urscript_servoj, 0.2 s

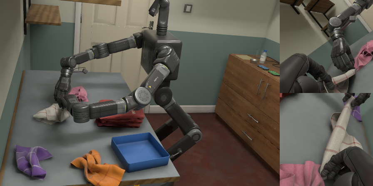R joints 74 -1 -77 50 86 -54 -38, 564 125 16, 7 0 -100, 18 98 1, 23, tips 15 27 124, 21 63 125, 4 66 125, -12 67 121, -27 69 109. L joints 53 43 -24 40 122 -93 -92, 545 357 91, 18 -62 -77, -21 74 -64, 0, tips 6 -61 117, 22 -49 123, 3 -72 128, -12 -55 121, -28 -57 109. Torso joints 274. Base. Camera 600 1678 784, -27 -88 -40, -96 23 13
servoj([1.2939, -0.0197, -1.3399, 0.8691, 1.4969, -0.9422, -0.6694]) # right
rq_move(195) # right
set_thumb([0.015, 0.027, 0.124]) # right
set_index([0.021, 0.063, 0.125]) # right
set_middle([0.004, 0.066, 0.125]) # right
set_ring([-0.012, 0.067, 0.121]) # right
set_little([-0.027, 0.069, 0.109]) # right
servoj([0.9337, 0.7575, -0.4110, 0.7019, 2.1306, -1.6300, -1.6001]) # left
rq_move(255) # left
set_thumb([0.006, -0.061, 0.117]) # left
set_index([0.022, -0.049, 0.123]) # left
set_middle([0.003, -0.072, 0.128]) # left
set_ring([-0.012, -0.055, 0.121]) # left
set_little([-0.028, -0.057, 0.109]) # left
set_torso([0.274])
set_base([0.000, 0.000, 0.0000])

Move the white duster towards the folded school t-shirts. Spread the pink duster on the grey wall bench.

servoj([1.2720, -0.0354, -1.3555, 0.8288, 1.4879, -0.9353, -0.6887]) # right
rq_move(175) # right
set_thumb([0.017, 0.029, 0.124]) # right
set_index([0.022, 0.081, 0.128]) # right
servoj([0.9472, 0.7740, -0.4463, 0.6878, 2.1706, -1.6287, -1.6026]) # left
rq_move(254) # left
set_thumb([0.020, -0.083, 0.104]) # left
set_index([0.020, -0.037, 0.116]) # left
set_middle([0.005, -0.053, 0.121]) # left
set_ring([-0.012, -0.055, 0.122]) # left
set_base([0.000, 0.000, -0.0002])
